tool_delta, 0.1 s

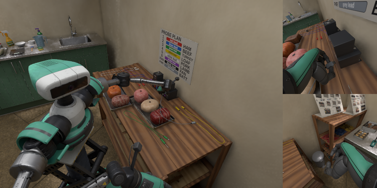R 69 665 347, 29 81 51, 85 3 -53, 11, tips 18 28 106, 18 66 107, 6 44 74, -10 40 66, -21 39 60. L 202 818 1159, 29 94 18, 51 0 -86, 5, tips 20 -32 107, 18 -60 109, 6 -45 62, -10 -43 56, -23 -42 51. Base. Camera 905, 0 57 82, 100 0 0

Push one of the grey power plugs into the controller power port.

R500500500500500500501t500500500i500500500m500500500r500500500l500500500 L514535500499502503495t501485492i503514492m500500500r500500500l501501500 B500500500
